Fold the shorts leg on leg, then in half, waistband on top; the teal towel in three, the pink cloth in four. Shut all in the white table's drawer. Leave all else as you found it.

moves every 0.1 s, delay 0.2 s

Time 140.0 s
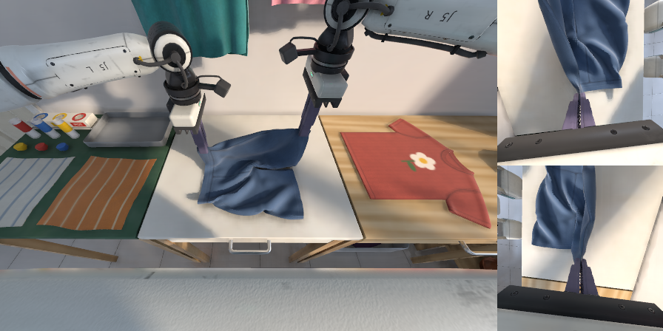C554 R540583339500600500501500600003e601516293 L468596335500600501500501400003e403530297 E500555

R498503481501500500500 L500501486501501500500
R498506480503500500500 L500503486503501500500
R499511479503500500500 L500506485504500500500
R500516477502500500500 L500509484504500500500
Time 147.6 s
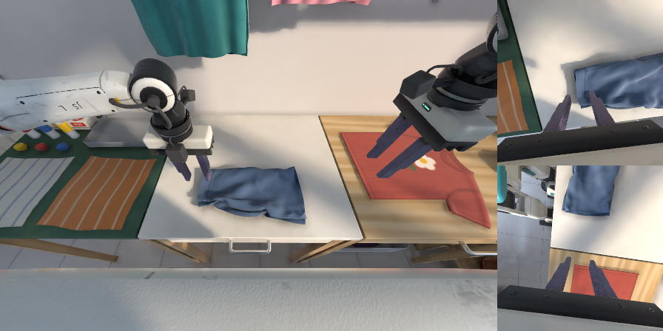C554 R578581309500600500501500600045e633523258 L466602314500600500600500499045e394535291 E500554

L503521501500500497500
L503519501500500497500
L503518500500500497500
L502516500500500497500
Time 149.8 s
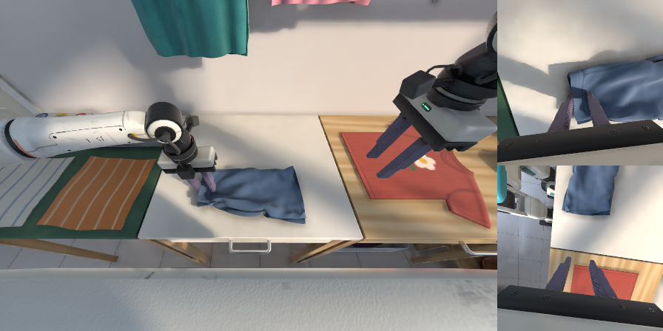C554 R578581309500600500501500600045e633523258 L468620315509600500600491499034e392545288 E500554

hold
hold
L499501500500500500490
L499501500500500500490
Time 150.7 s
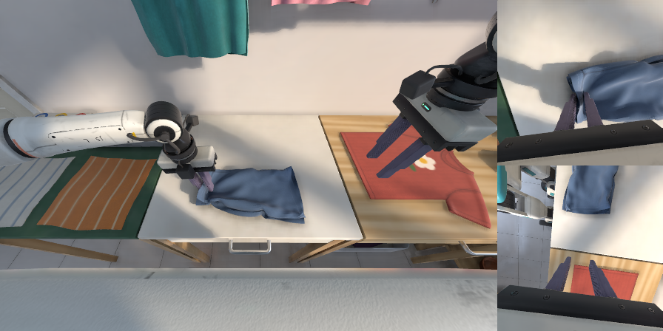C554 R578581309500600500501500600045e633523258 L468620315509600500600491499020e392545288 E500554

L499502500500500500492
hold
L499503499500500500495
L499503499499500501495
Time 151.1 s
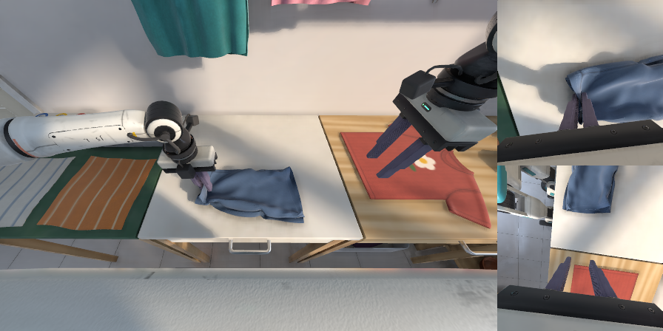C554 R578581309500600500501500600045e633523258 L468619315509600500600491499009e392545288 E500554

hold
hold
L499504499500500500500
hold
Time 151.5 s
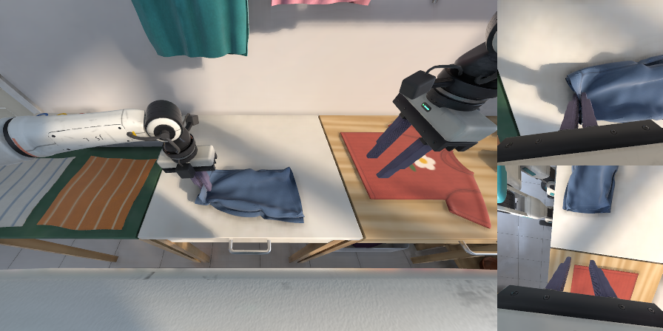C554 R578581309500600500501500600045e633523258 L468619315509600500600491499008e392545288 E500554

hold
L501499499
L503494499
L506491499
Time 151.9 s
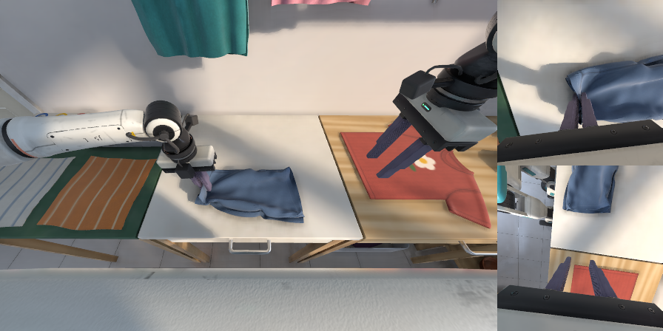C554 R578581309500600500501500600045e633523258 L468619315510600500600490499008e392545288 E500554

L507489500e506492506
Re499496500 L508488500
L510486500
L511484500500500501500
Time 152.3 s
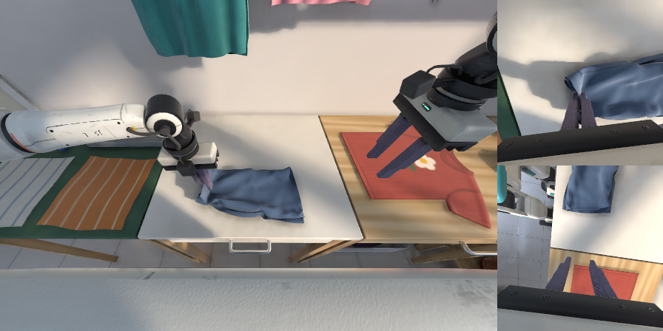C554 R578581309500600500501500600045e633523258 L470616315509600500600491499006e394543290 E500554

L513482500500500503500
L516480500500500503500
L518478500500500503500
L520477500500500503500
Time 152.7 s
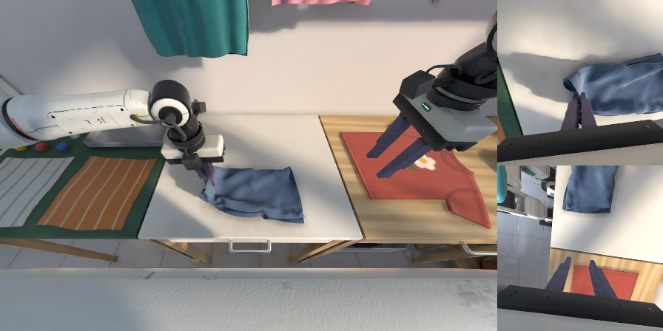C554 R578581309500600500501500600045e633522258 L474610314508600500600492499006e398539294 E500554

L522478500500500503500
L523480500500500503500
L523482500500500503500
L522485500500500503500
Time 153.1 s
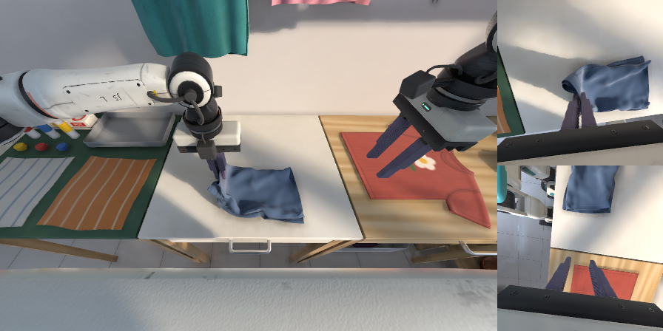C554 R578581309500600500501500600045e633522258 L483600314503600500600497499006e409534300 E500554

L522489500500500502500
L521494500
L520497499
L520498499
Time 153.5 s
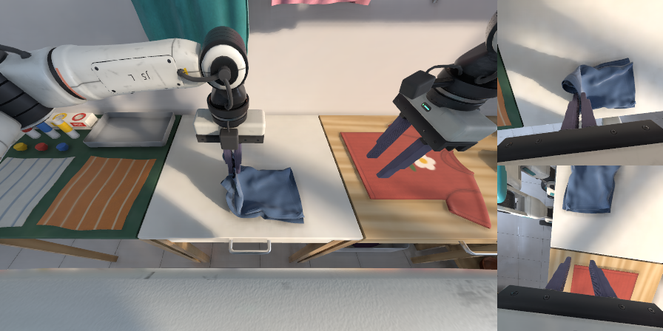C554 R578581309500600500501500600045e633522258 L494592314498600500600502499006e421530304 E500554

L520499499
L519501500501500502500
L518503500501500503500
L519506500500500504500
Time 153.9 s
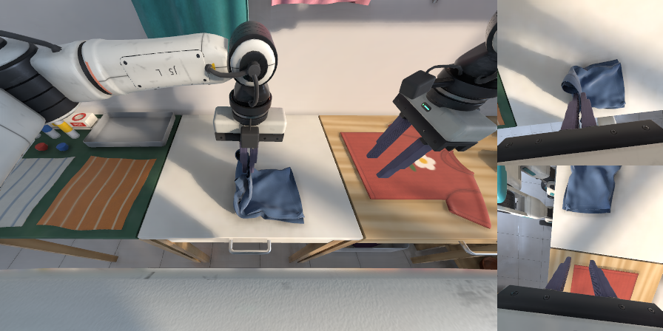C554 R578581309500600500501500600045e633522258 L503591314498600500600502499006e430529306 E500554

L519508500500500504500
L519510499500500503500
L518512499500500503500
L518513500501500503500
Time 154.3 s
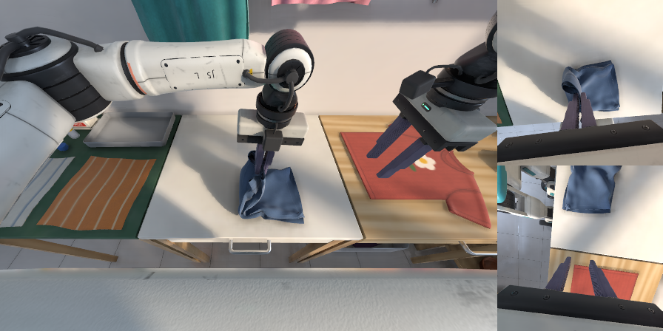C554 R578581309500600500501500600045e633522258 L510593314492600500600508499006e442529307 E500554

L517513500501500504500
L516514500500500504500
L515514500500501503500
L514513500500501503500
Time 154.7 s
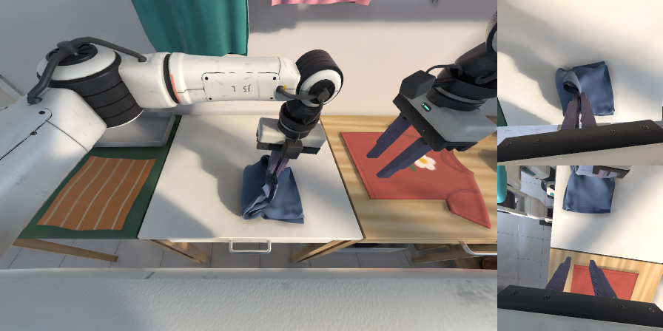C554 R578581309500600500501500600045e633522258 L519599314486599500599514500006e453531306 E500554

L513511500501500503500
L511510500
L510509500
L509509500500500500500
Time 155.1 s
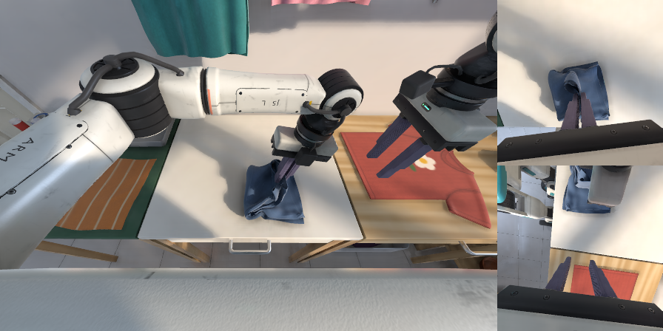C554 R578581309500600500501500600045e633522258 L525605314481598500598519499006e464534304 E500554

L509509500
L507508500
L505507500
L503504500
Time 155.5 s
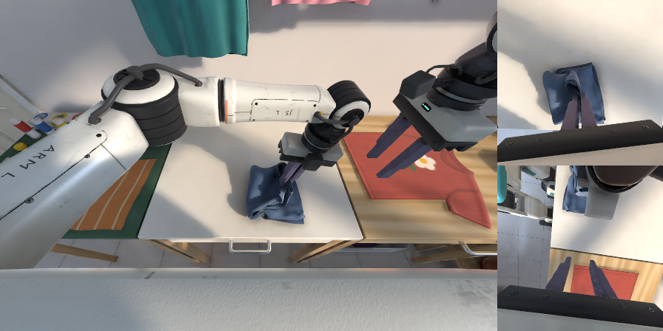C554 R578581309500600500501500600045e633522258 L529609314480598500598520499006e468536302 E500554

hold
hold
hold
L501502500500500498500
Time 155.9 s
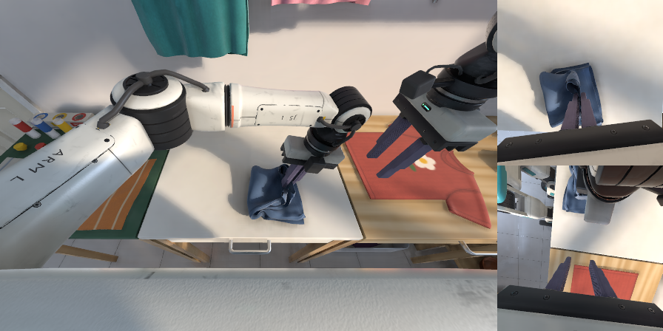C554 R578581309500600500501500600045e633522258 L530611313480598500598520499006e470537301 E500554

L502505500500500496500
L502506500500500495500
L502504500500500495507
L504502500499500496500
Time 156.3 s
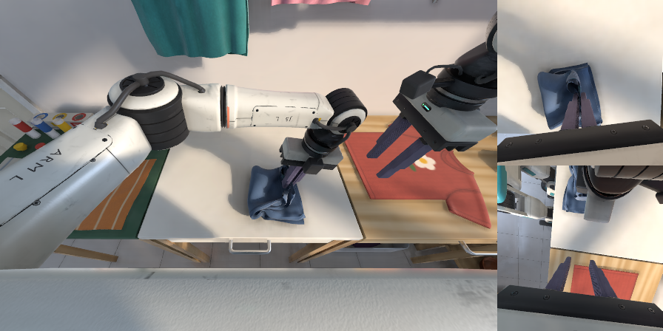C554 R578581309500600500501500600045e633522258 L531613313484599501599516499006e468538302 E500554

L504500500499500497521
L506500500500500496500
L506500500500500496530
L506500500500500497500
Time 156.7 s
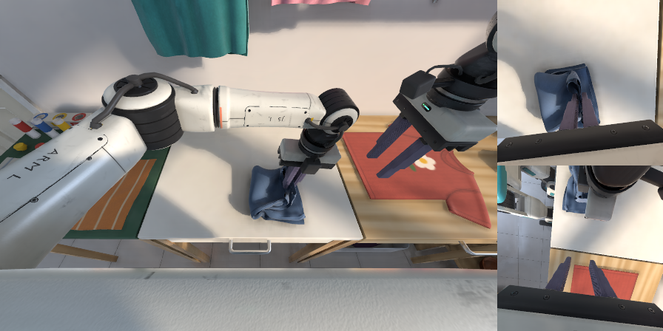C554 R578581309500600500501500600045e633522258 L533613313490599500599510499020e465539303 E500554

L507499500500500497514
L507499500500500496500
L506498500500500496500
L505496500
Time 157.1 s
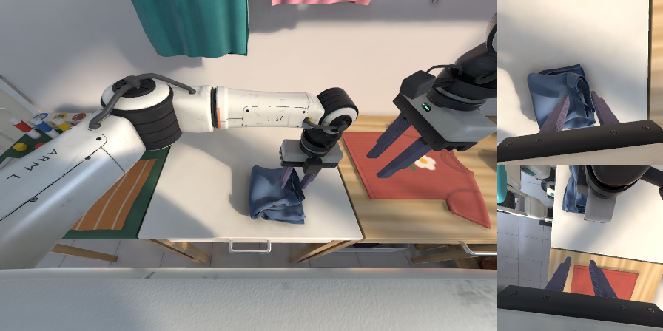C554 R578581309500600500501500600045e633522258 L536613313495600500600505499054e465539303 E500555

L506493500
L505490500
L503488500
L501486500500500497500
